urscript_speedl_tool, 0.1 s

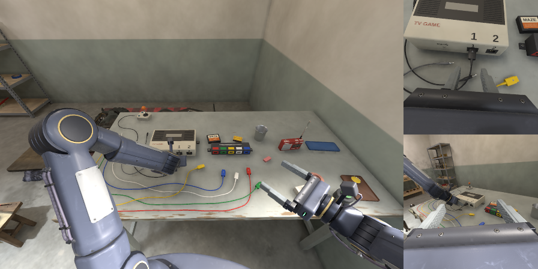R 223 414 276, -65 7 75, 76 1 65, 110. L -125 632 510, -2 75 66, 100 1 2, 42. Camera 701, 0 67 74, 100 0 0

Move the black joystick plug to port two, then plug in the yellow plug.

speedl(in_tool([0.000, 0.000, 0.000, 0.00, 0.00, 0.00]), a=5) # right
rq_move(0) # right
speedl(in_tool([0.013, 0.000, 0.040, 0.00, 0.00, 0.00]), a=5) # left
rq_move(157) # left
